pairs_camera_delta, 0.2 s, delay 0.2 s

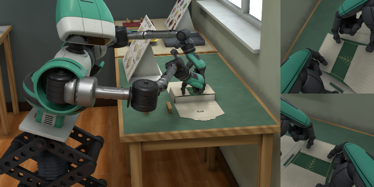R 235 -11 2087, -4 64 77, 99 -8 13, 46, tips 15 5 124, 15 89 124, 6 44 74, -10 40 67, -21 39 60. L 244 -55 2182, -20 90 39, -86 -35 36, 46, tips 15 -4 124, 15 -87 124, 6 -44 74, -10 -40 66, -21 -39 60. Base. Camera 760, -4 -94 -34

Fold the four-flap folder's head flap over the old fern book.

R: position x=+0 y=+1 z=+1 rotation rx=+0.0 ry=+0.0 rz=-0.2 grip=+3 thumb thumb_x=-1 thumb_y=-4 thumb_z=+0 middle middle_x=+1 middle_y=+0 middle_z=+0 ring ring_x=+0 ring_y=+0 ring_z=+0 little little_x=+0 little_y=+0 little_z=+0 | L: position x=-31 y=-15 z=+12 rotation rx=+1.7 ry=-7.5 rz=-1.7 grip=+2 thumb thumb_x=+1 thumb_y=-1 thumb_z=-1 index index_x=-1 index_y=-5 index_z=+0 middle middle_x=+0 middle_y=+0 middle_z=+1 ring ring_x=+0 ring_y=+0 ring_z=+1 little little_x=+0 little_y=+0 little_z=+0 | base forward=+0 left=+0 turn_left=+0.0
